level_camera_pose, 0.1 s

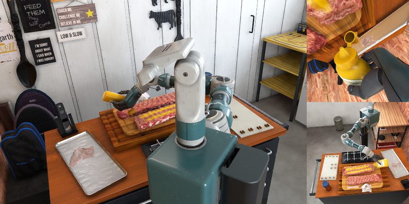R -223 618 1166, -86 17 47, -21 74 -64, 44, tips 15 15 124, 21 74 126, 4 74 125, -13 73 122, -27 69 109. Base. Camera 826, -4 48 88, 100 8 0
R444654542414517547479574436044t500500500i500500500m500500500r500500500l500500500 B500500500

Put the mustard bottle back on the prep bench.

R443652540413522543493582443029t498515498i500491499m500493498r500498500
